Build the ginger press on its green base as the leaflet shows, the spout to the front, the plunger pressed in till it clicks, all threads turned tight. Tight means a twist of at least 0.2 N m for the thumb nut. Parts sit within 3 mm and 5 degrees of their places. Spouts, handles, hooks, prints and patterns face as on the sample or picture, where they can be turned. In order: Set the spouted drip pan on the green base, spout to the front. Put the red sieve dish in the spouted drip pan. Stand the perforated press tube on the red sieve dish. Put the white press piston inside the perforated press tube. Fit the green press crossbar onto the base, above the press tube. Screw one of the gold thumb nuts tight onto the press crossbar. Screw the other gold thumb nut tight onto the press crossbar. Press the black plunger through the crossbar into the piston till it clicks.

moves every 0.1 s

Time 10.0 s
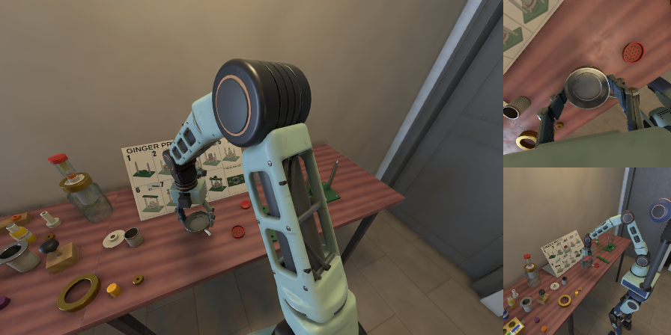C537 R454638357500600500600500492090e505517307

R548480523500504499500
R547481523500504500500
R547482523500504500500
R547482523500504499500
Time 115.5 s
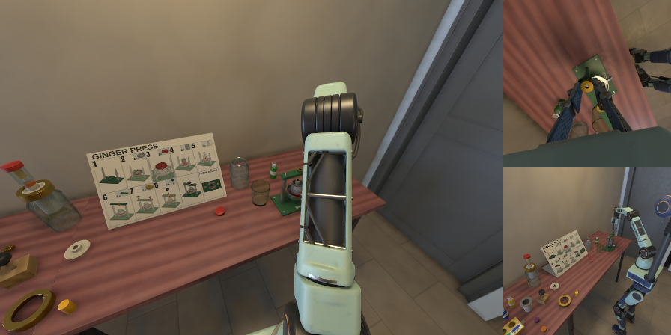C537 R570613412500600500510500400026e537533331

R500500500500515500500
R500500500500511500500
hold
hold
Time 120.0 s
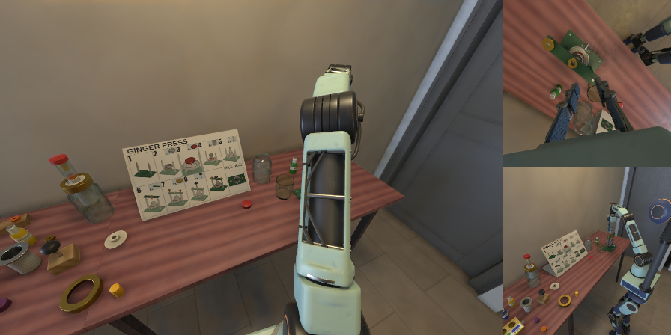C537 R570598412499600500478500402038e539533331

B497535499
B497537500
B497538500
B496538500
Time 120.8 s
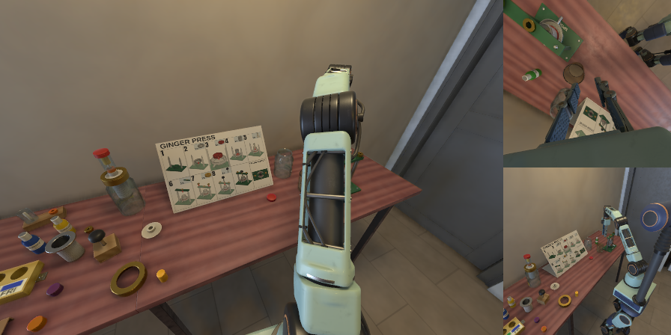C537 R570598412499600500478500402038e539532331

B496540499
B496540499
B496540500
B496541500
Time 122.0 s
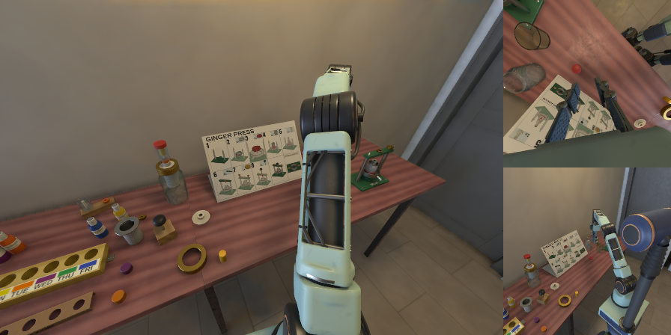C537 R570598412499600500478500402038e537532331

B497532500
B497530500
B497529499
B497527499
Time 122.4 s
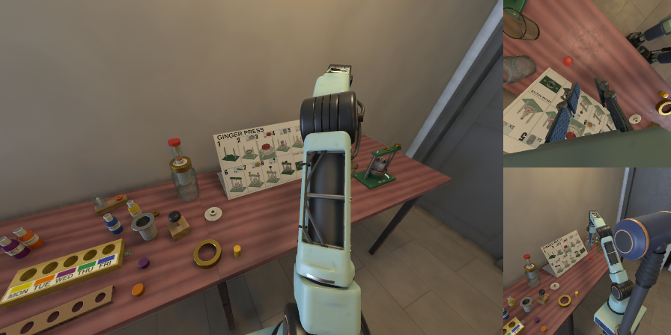C537 R570598412500600500478500402038e538532331

B498525500
B498524500
B498522500
B498520500
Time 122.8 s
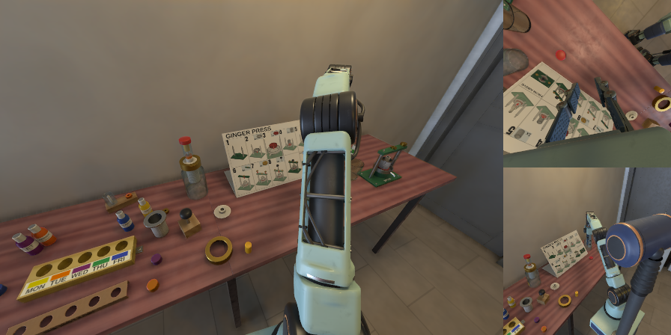C537 R570598412500600500478500402038e538532331

B498517500
B498515500
B499513500
B499510499
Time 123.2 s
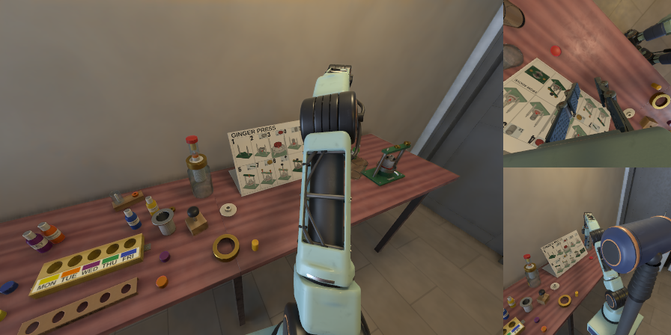C537 R570598412500600500478500402038e537532331

B499508499
B500506500
hold
hold
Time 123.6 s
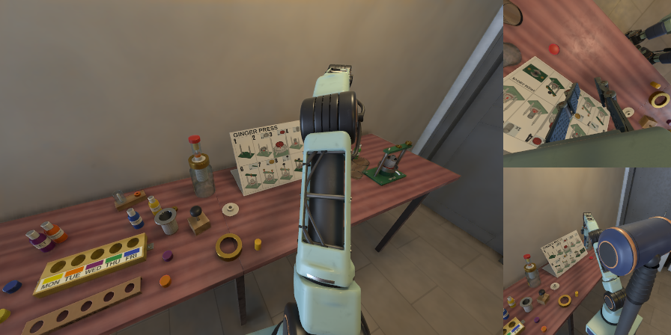C537 R570598412500600500478500402038e537532331

hold
hold
hold
hold
hold
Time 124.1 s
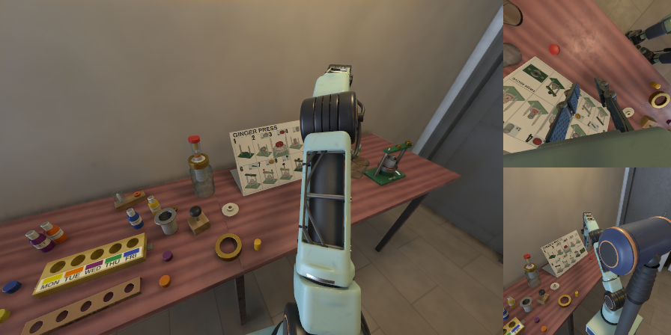C537 R570598412499600500478500402038e537532331

R498493500500500500508
R494486499
R484486497500499499500
R472492495500497499500
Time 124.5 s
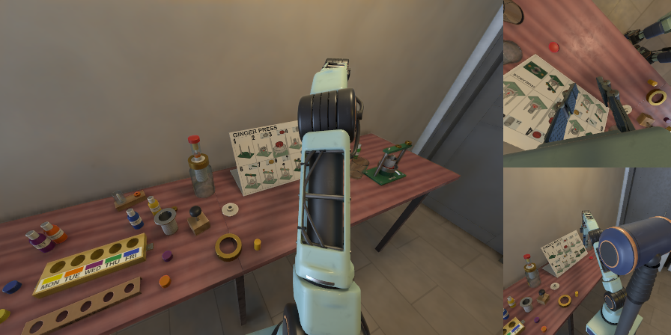C537 R565594411500600500479500402046e535531330

R458499493500494500500
R451505491500492500500
R447509490500490500500
R447510490500489500500
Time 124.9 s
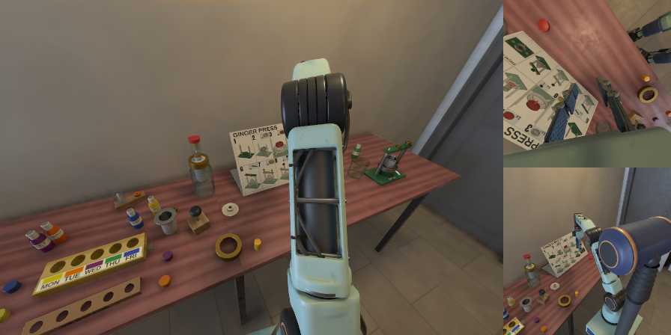C537 R545596407500600500492500400046e526524322

R448512490500489500500
R448514490499489500500
R448515490499489501500
R449515491500490501500
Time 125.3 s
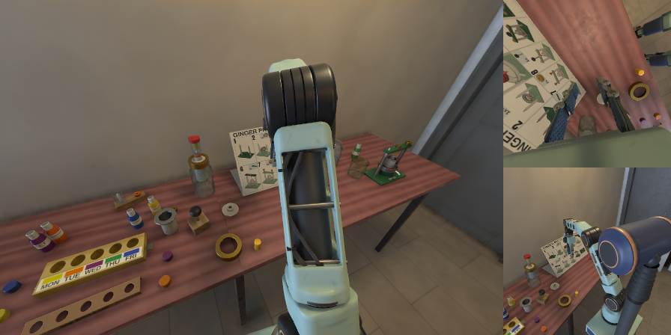C537 R525601403500600500506500400046e517520316

R450515491500490500500
R449517490500489500500
R449518490500489500500
R449517490500489501500
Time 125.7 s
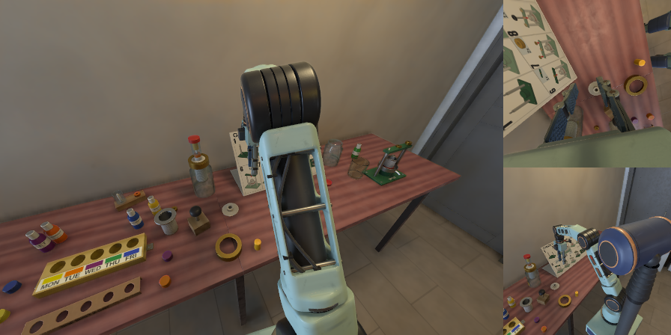C537 R500609399501600500524500403046e510520314

R450517490500489501500
R450518491500489500500
R450518491500489500500
R450518491500489501500
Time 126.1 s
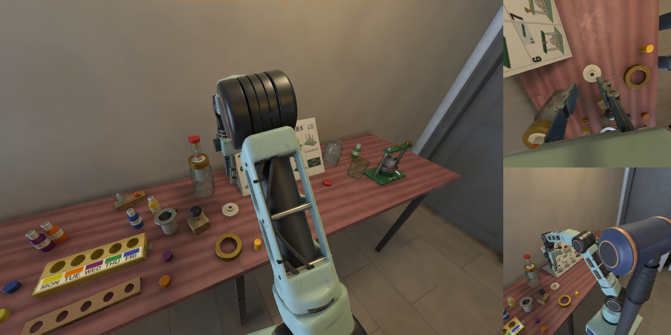C537 R478617395501600500540500408046e503522314

R450519491500490501500
R450519492500490500500
R449520493500489500500
R450520494500489501500
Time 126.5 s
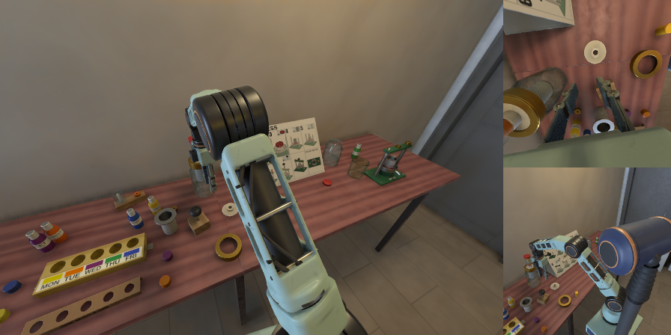C537 R456626391501600500554500416046e494527316

R450520494500489501500
R451521495500489500500
R451522497500489500500
R451523499501490501500
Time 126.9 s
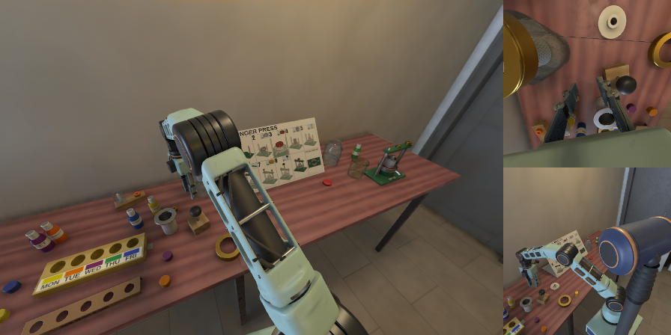C537 R435635389501600499567499426046e483538320

R453523500501492501500
R454524500500493501500
R463524501500496501500
R475523501501498501500
